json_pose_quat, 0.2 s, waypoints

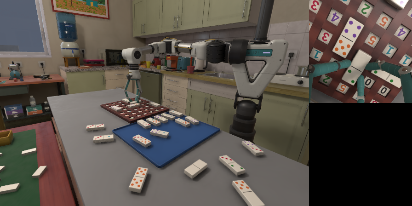R 282 -627 29, 0 0 -100, -23 -97 0, 28, tips 0 -28 199, 13 9 198, -15 9 198. Base. Camera 1035 11 330, -80 -52 -30, -55 84 2
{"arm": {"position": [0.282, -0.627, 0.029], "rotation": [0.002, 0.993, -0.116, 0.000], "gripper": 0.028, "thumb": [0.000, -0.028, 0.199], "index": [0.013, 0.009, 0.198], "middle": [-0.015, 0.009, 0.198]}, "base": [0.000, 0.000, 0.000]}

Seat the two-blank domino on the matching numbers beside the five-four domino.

{"arm": {"position": [0.282, -0.626, 0.029], "gripper": 0.014, "thumb": [0.000, -0.028, 0.200], "index": [0.013, 0.009, 0.199], "middle": [-0.015, 0.009, 0.199]}}
